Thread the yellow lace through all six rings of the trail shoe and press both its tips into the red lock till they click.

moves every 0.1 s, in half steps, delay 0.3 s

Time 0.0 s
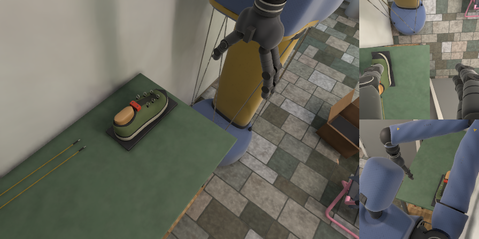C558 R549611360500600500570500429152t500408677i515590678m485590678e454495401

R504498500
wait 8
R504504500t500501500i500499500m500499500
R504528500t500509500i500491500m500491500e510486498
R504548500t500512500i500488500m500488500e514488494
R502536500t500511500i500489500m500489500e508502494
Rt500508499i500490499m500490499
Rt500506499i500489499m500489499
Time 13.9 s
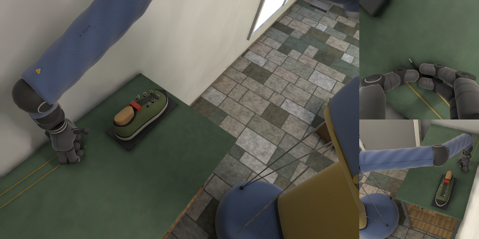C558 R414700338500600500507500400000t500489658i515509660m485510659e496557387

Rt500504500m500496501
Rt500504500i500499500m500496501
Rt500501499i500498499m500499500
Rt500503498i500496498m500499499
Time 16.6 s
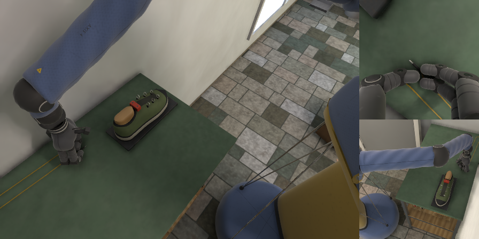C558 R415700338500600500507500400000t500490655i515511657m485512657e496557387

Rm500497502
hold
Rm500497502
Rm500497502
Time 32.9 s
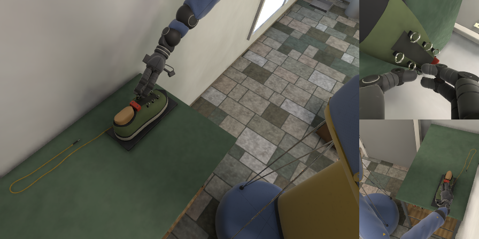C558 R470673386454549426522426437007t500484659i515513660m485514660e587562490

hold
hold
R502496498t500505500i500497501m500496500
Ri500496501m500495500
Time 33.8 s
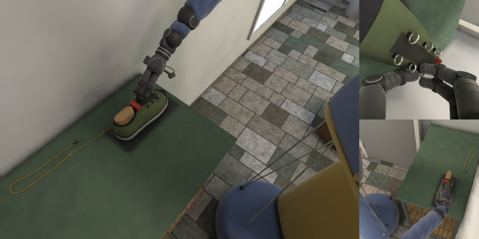C558 R469674385452551429519426435000t500489659i515510660m485510660e587562490

hold
Rt500505497i500495498m500497499
Rt500503498i500497499m500500501
Rt500501499i500498500m500501501
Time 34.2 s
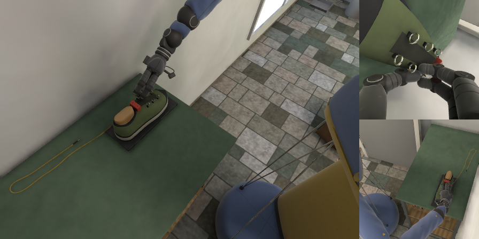C558 R469674385452551429519426435000t500491658i515508659m485506659e587562490

hold
Rt500502499
R504498500498502504500
R506498502496502508500
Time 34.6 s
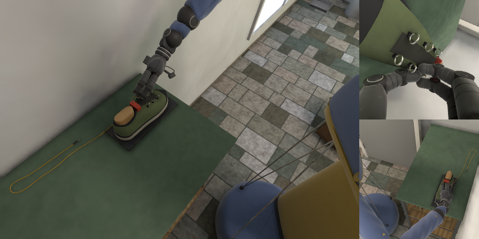C558 R469674385452551429519426435000t500491658i515507659m485505659e587562490

R508498502496502510500
R508498502496502510500
R508496502496502510500
R506496502496502510500
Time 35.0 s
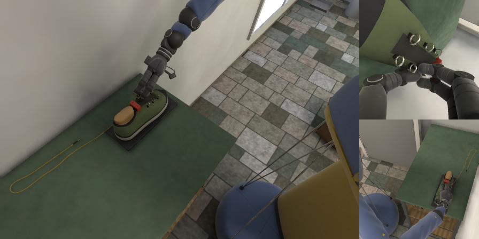C558 R470674386450548428520426436000t500491658i515507660m485506659e588563491

Rt500501499i500500499m500502500
R504498500t500497500i500504500m500505501
Rt500494500i500506500m500507501
Rt500494500i500506500m500506501
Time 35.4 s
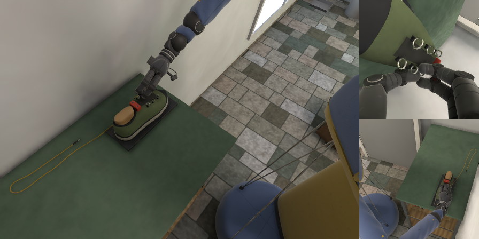C558 R471674386446542427525425438000t500491658i515507660m485506659e590564491

Rt500495500
Rt500497500
hold
Rt500501500
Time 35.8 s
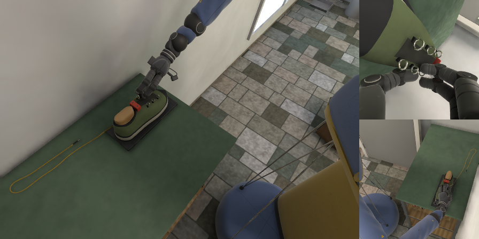C558 R471674386445542427525425438003t500486658i515512660m485512660e591565491

Rt500501500
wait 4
R500496496
hold
hold
hold
R502492498506498496500
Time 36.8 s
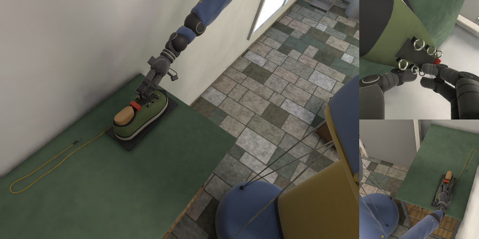C558 R471674386445542427525425438007t500484658i515514660m485513660e590565491

R502488498510494490500
R500488496517490485500e478470495
R500492494521486481500
R498494494523484479500
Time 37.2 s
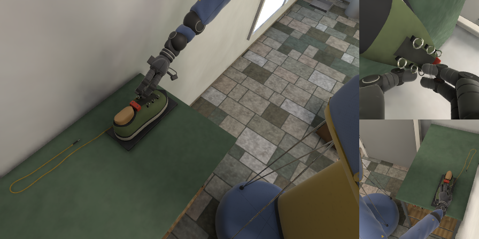C558 R471673386447544428524427437007t500485658i515514660m485513660e590564491

R500496494523484477500
R500494494523486477500
R500496494523486477500
R500498492523484477500
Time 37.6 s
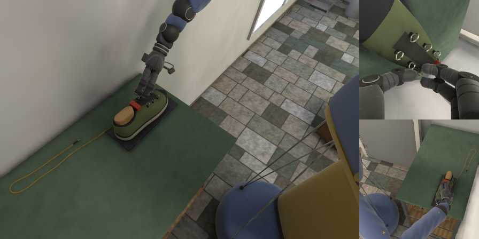C558 R471673386461561431521433429007t500485658i515514660m485514660e585557490

R500498492523484479500
R498498492525484479500
R498500492523486479500
R500498492515492484500
